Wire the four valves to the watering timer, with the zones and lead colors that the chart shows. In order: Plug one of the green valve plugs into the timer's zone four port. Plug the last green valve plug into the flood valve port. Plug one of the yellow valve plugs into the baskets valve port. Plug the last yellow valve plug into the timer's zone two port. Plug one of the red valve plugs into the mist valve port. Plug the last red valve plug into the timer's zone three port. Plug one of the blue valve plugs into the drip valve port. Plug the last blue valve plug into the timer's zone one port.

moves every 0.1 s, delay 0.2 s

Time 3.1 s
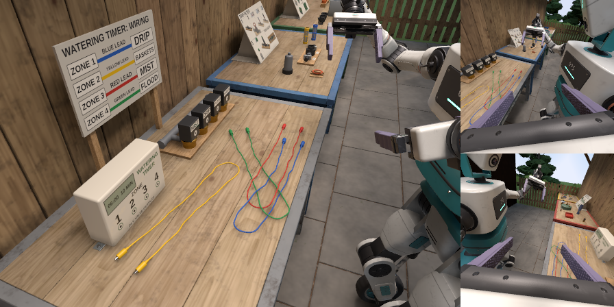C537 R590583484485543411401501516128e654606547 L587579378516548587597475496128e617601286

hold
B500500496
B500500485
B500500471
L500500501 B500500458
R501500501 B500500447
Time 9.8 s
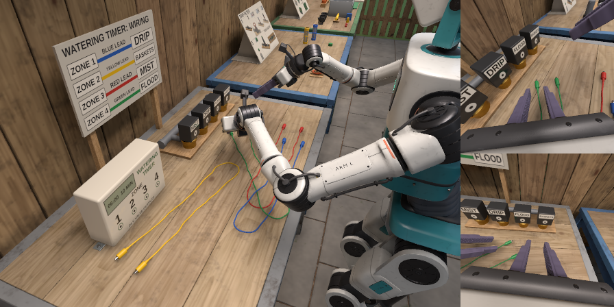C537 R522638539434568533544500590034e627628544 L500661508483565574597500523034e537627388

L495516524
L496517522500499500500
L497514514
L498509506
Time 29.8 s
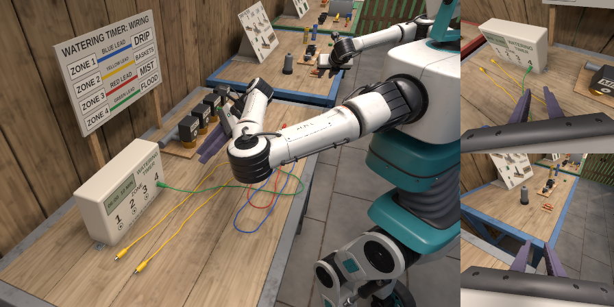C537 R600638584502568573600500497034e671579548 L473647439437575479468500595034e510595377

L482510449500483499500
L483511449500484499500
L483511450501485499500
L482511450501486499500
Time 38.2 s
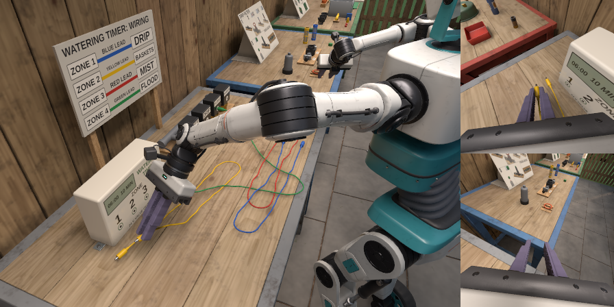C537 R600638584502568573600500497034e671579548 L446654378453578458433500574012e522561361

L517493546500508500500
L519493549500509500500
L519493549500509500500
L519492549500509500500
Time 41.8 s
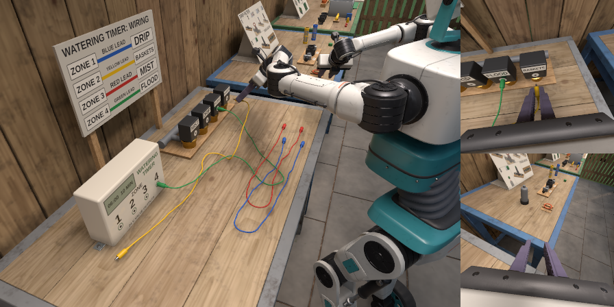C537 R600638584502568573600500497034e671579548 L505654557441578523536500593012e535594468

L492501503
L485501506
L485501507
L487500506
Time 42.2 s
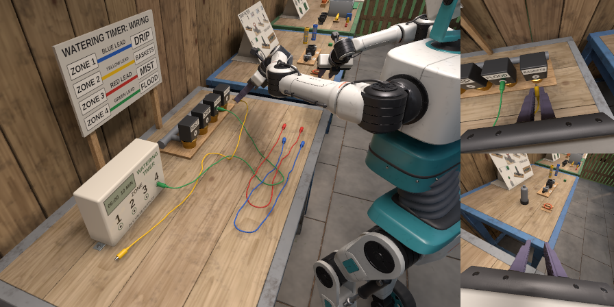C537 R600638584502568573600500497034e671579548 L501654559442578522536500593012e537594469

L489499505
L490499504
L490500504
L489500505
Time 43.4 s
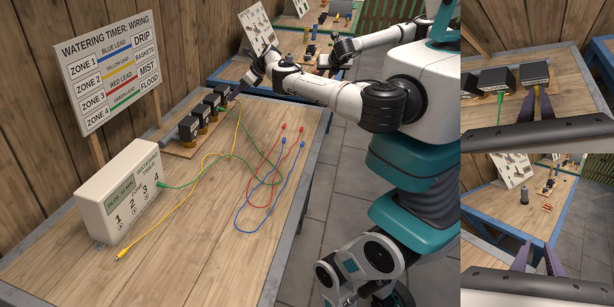C537 R599638584502568573600500497034e671579548 L496654561441578523536500593013e539594471

L503500499500500500511
hold
hold
L501497500499499500511
L502491499
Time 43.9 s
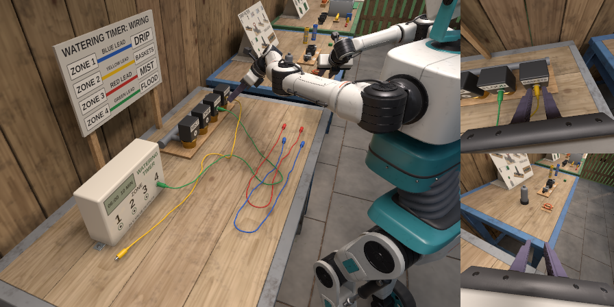C537 R600638584502568573600500497034e671579548 L496654561441577523536500593024e539594471

L507483496500500500500
L513475491501501500500
L516475484501502502500
L516480476501504504500
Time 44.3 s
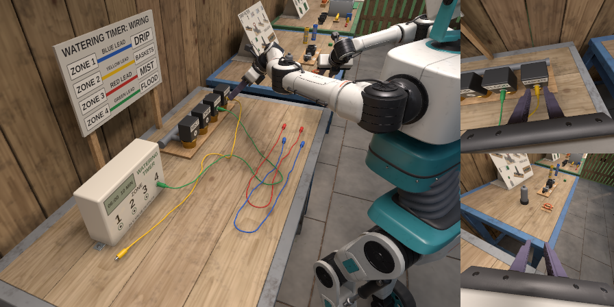C537 R600638584502568573600500497034e671579548 L499649560441577523536500593035e535590468

L516486468502506506500
L515490462503507507500
L514494460504508507500
L513496462503507507500
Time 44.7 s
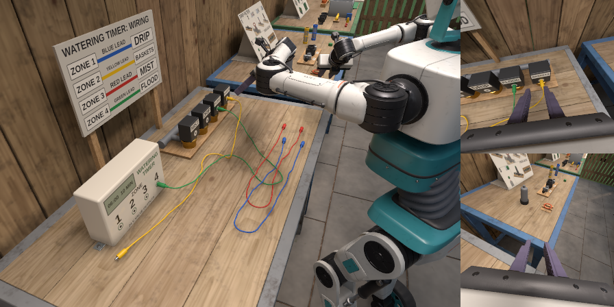C537 R600638584502568573600500497034e671579548 L506640548437572530543500590035e521588455

L511497467503506506500
L508498476502504504500
L505499485501502503500
L502501493
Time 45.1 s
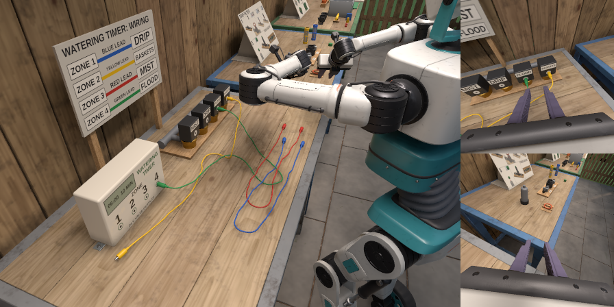C537 R600638584502568573600500497034e671579548 L512638533434563542553499585035e513589443

hold
L500501500499500500500
hold
B500500502
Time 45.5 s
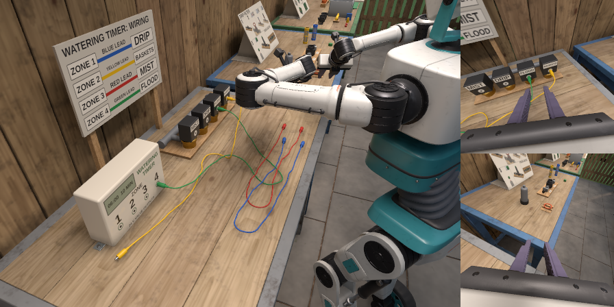C537 R600638584502568573600500497034e671579548 L513638530434562543554500584035e512589442

B500500510
B500500522
R499500499 L499500499 B500500536
B500500549
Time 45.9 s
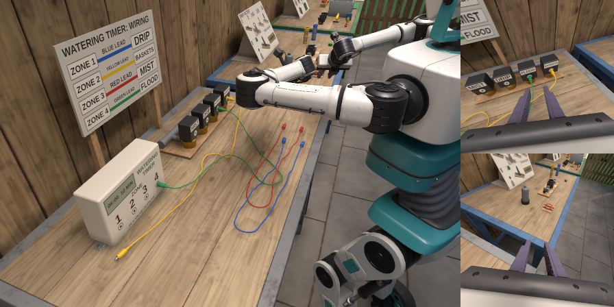C537 R596638584500568573600500499034e667579549 L511638528433562541552500585035e512589438

R499500499 L499500499 B500500559
R499500500 L499500499 B500500566
R499500500 B500500570
L500500499 B500500571
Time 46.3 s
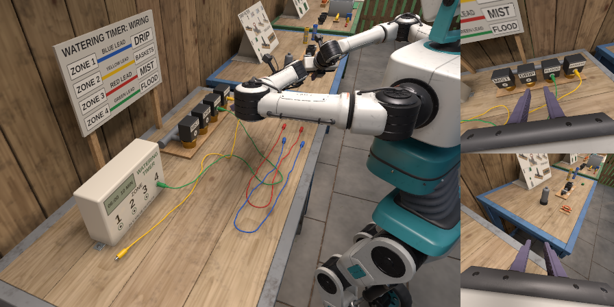C537 R572638575489568573599500515034e645579552 L496638506427562530538500593035e512589415

B500500570
B500500566
B500500559
B500500550
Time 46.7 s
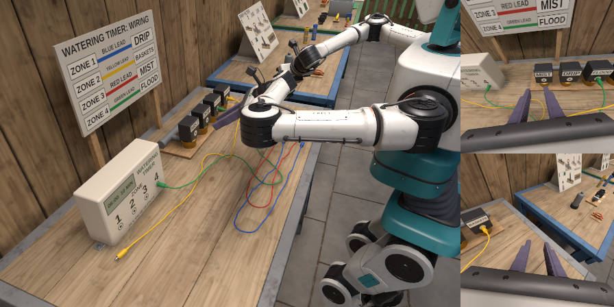C537 R541638556473568568593500536034e618579550 L483638472422562513517500599035e518589388

L500500501 B500500539
B500500525
R501500501 L501500502 B500500511
R502500502
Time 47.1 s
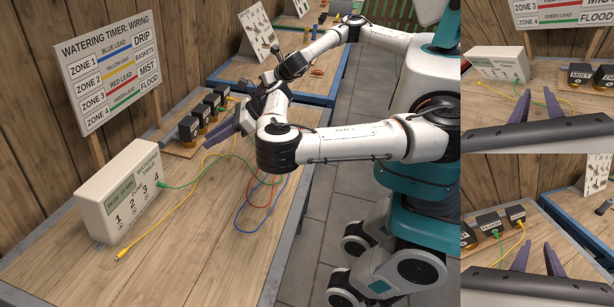C537 R524638541464568564587500549034e603579547 L478638450421562502503500600035e524589373

hold
R500500500 L500500500
hold
hold
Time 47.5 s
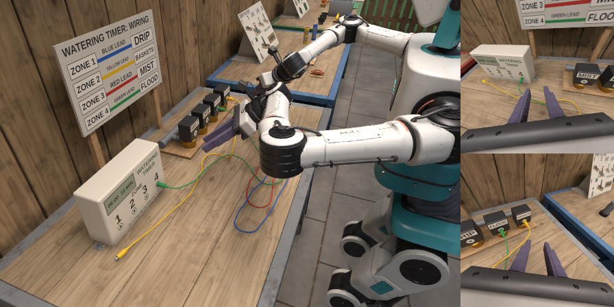C537 R523638541463568564586500550034e603579547 L478638449421562501502500600035e524589374

hold
L495502492500498500500
L490504483500495500500
L483507472500492500500
L477510462500490500500
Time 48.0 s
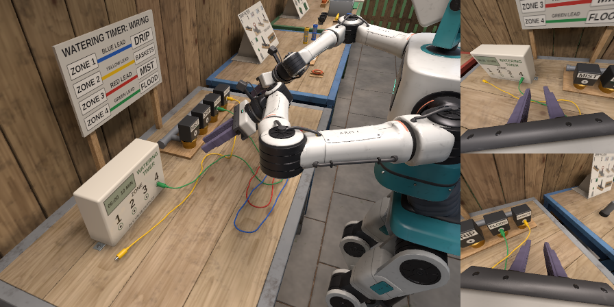C537 R523638541463568563586500550034e603579547 L477638446421562499499500600035e524589372

L473512456500489500500
L473513454500488500500
L473514453500487500500e504502482
L472514453500487500500e504502484
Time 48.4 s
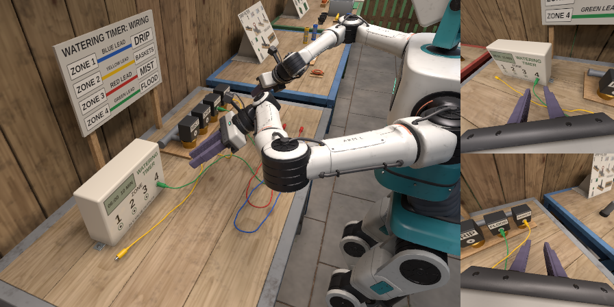C537 R523638540463568563586500550034e603579547 L466643429423562487484500599035e526592363

L473515454500488500500e504503486
L474517454500488500500e503504490
L474517455500487501500
L474517455500488500500
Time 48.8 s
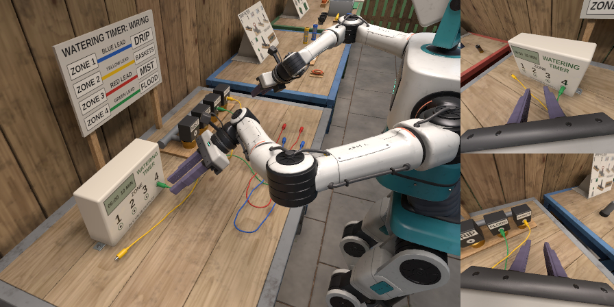C537 R523638540463568563586500550034e603579547 L455650408427562472465500594035e527593356

L475517457500489500500
L478517461500490500500
L483513472500492500500
L489508482500495501500
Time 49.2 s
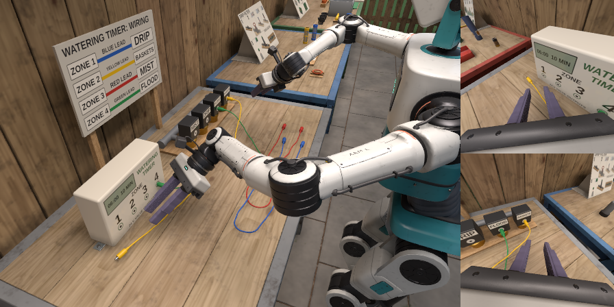C537 R523638540463568563586500550034e603579547 L443658388433562459448500585035e528596355

L495503492500498501500
hold
hold
hold
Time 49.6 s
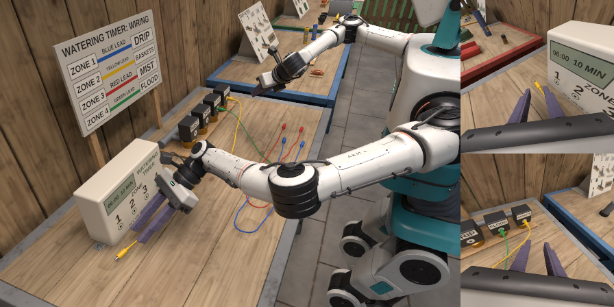C537 R523638541463568564586500550034e603579547 L439661381436562455442500582035e528597356

hold
L493504495
L486509489
L481514486
L480516486500501500500
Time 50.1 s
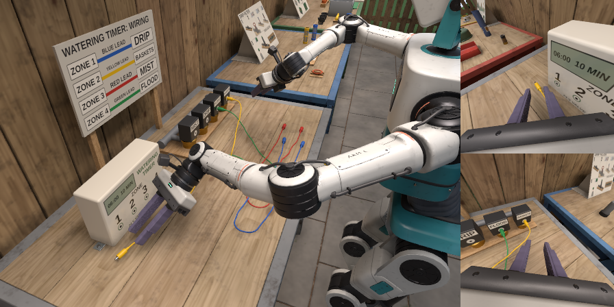C537 R523638541463568563586500550034e603579547 L436663379436562455442500582035e528598357

L485515490
L492512494
L496507498
hold
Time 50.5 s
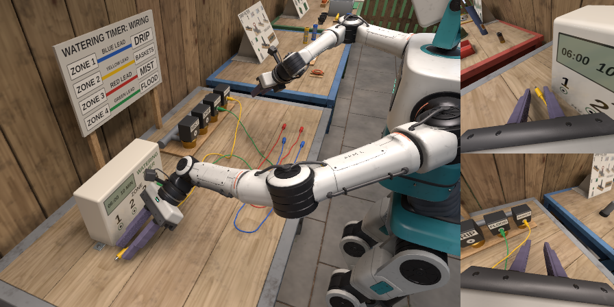C537 R523638540463568563586500550034e603579547 L430669374436562455443500582035e528601360

hold
L501500500500500500465
hold
L500500500
hold
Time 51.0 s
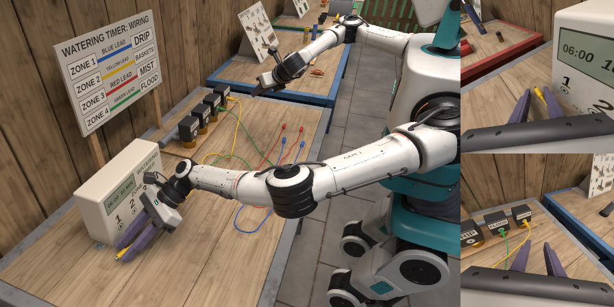C537 R523638540463568564586500550034e603579547 L430670374435562455443500582035e528602360

hold
hold
L500499500
L500491500500501500500
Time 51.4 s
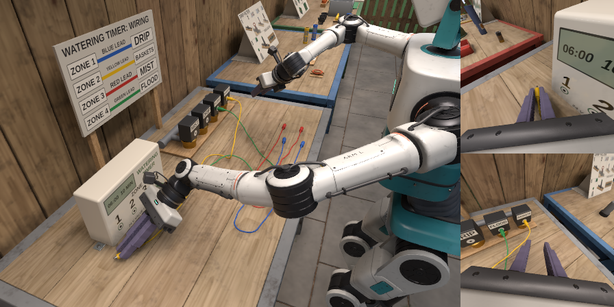C537 R523638540463568564586500550034e603579547 L430670374435562455443500582013e528602360

L501482501500503500500
L505471504500505500500e502482481
L509466508500508500500
L512474510500508500500
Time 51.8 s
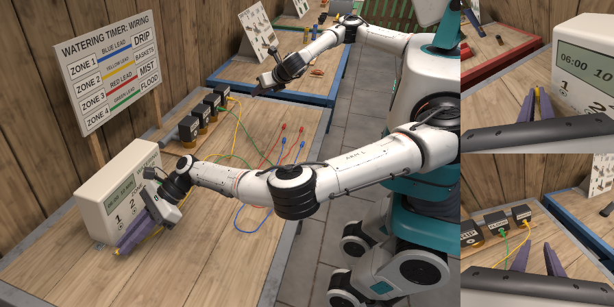C537 R523638540463568564586500550034e603579547 L431662375433561458447500585013e529597355

L512485509500507500500
L507494505
hold
hold
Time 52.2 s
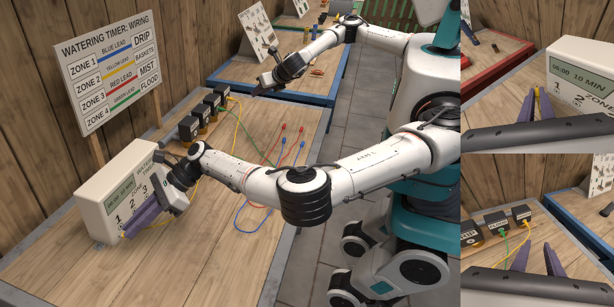C537 R523638540463568563586500550034e603579547 L435654378429561465456500590013e531593347

hold
hold
R503502498500503500500 L502499502500503500500
R506505496500506500500 L504499505500506500500
R509509492499510500500 L506499506500510500500
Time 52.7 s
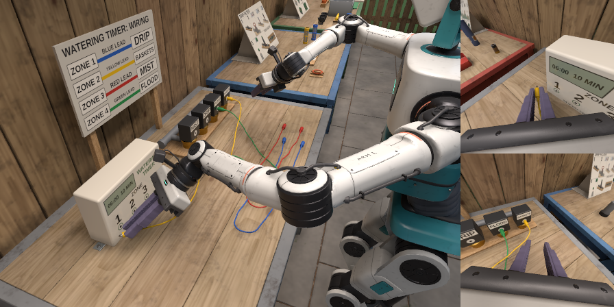C537 R523638541463568564587500550034e603579547 L435654378429562465456500590013e531593347

R513513489499513499500 L508499509500513500500
R516514487499516499500 L511498511500515500500
R517516486499517500500 L512498512500517499500
R517516487499517500500e483495481 L513499512500518499500e507497487
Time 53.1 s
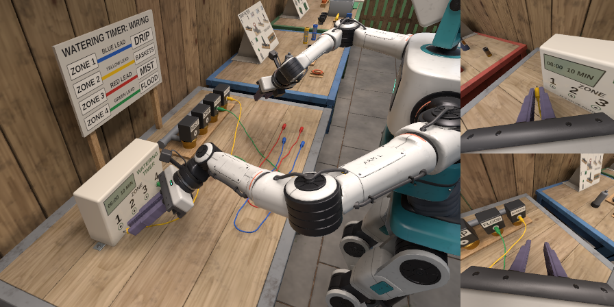C537 R528643537475569568594500534034e597583541 L438654382424561477471500596013e535592339

R517516486498518499500e483489480 L513500513501518500500e513493480
R517514486498518500500e485496481 L514500513501518500500e515495479
R518516485498517500500e487503484 L515501514500517500500
R517516486499517500500e488503484 L514502515500517500500
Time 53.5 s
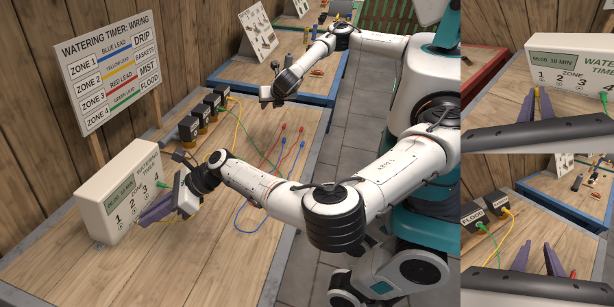C537 R536650530494571571600500508034e590582533 L444653387421562498498500600013e541589330

R517516486499518500500e489502484 L511506515500517500500
R516515485498517500500e490501485 L500513515501516500500
R514513487498514500500e492500488 L489517516501514499500
R510510490499511500500e494499491 L485515513500509500500
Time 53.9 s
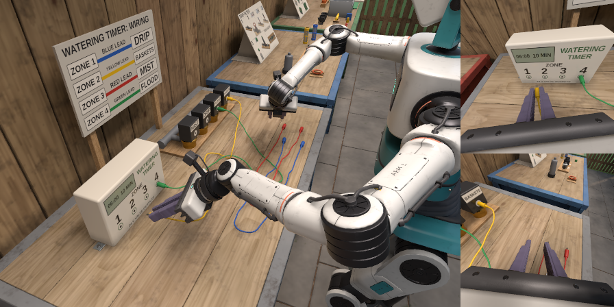C537 R544657524513572569598500481034e586583526 L449655394423561519524500597013e545589326

R506507494499508500500e496499494 L487510508500505500500
R503503497e498500498 L493505504500502500500
hold
hold
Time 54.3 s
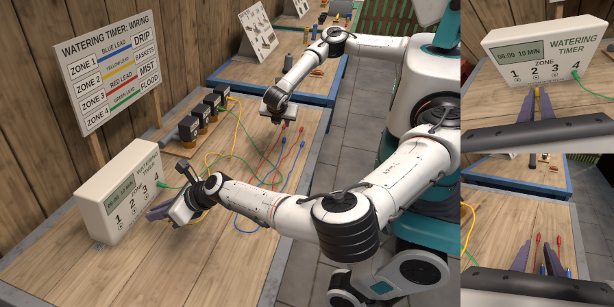C537 R548661520523573565594500466034e584583523 L443661399427562528536500593013e541590330

hold
L492500503
L485500506
L484500506
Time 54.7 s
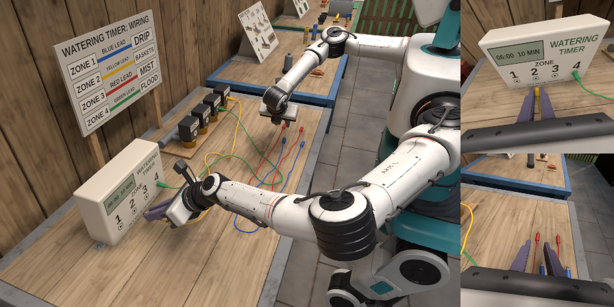C537 R548661520523573565594500466034e584583523 L443661399426562528536500593013e540591331

L486500505
L489500505
L491500504
L490500504
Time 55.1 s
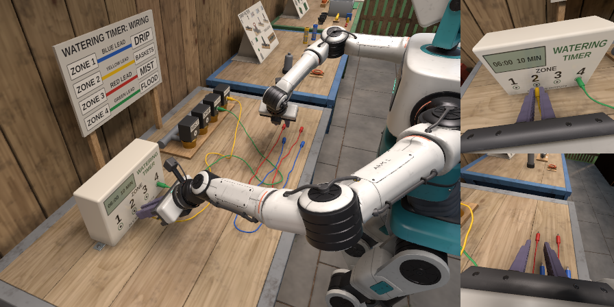C537 R548661520523573565594500466034e584583523 L436661402427562528536500593013e537591336

L489500505
R499501500 L492500503
L497499501
L500499500
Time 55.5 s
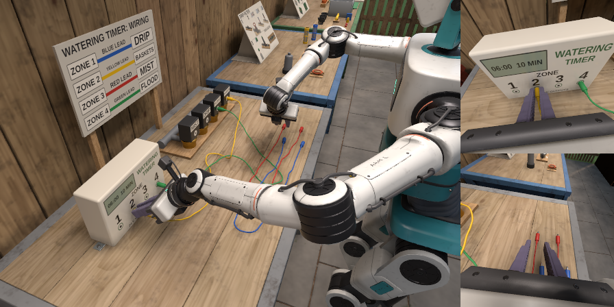C537 R548661520523573565594500466034e584583523 L434661402427563528536500593013e536591338

L502499500
L502499500
hold
hold
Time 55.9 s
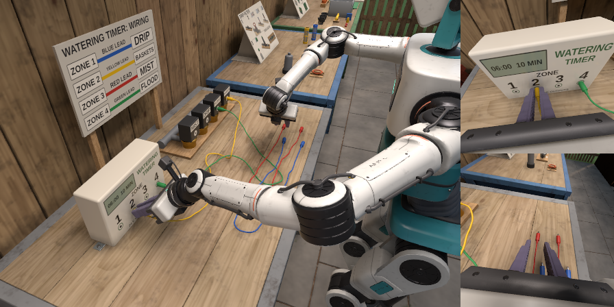C537 R548661520523573565594500466034e584583523 L434661402426562528536500593013e536591337

R503504507500501500500e502497502 L501499500
R506509515e503493505 L500499500
R508513521500501500500
R508516522500502500500
